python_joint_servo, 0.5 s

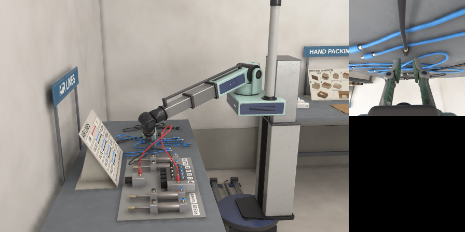R joints -34 78 156 158 -28 -103 -48, 658 289 860, -8 -60 -79, 99 -13 0, 25. Torso joints 718. Base. Camera 629 2213 1591, -5 -96 -28, -100 6 -1
arm.servo_j([-0.598, 1.354, 0.156, 0.158, -0.486, -1.794, -0.845])
arm.gripper.move(0.025)
torso.move(0.718)
base.move(0.000, 0.000, 0.000)

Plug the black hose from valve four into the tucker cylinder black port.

arm.servo_j([-0.603, 1.335, 0.161, 0.163, -0.481, -1.780, -0.830])
arm.gripper.move(0.023)
